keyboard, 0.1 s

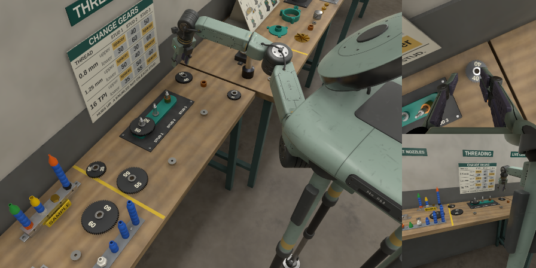R -95 892 1201, -19 94 27, 82 0 57, 47. Base. Camera 1015, 0 76 65, 100 0 0

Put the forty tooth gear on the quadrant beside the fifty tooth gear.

> d2 f12 w5
